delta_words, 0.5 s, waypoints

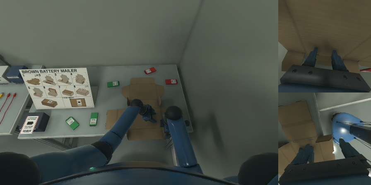R 158 796 253, 0 100 0, 3 0 -100, 94. L 103 878 358, 53 85 1, -3 0 100, 47. Base. Head 0 57. Camera 898, 0 84 54, 100 0 0

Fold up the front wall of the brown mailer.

R down 53 away 8 tipaway 0 L down 8 tipaway 0 close 1 B500500500 E500500
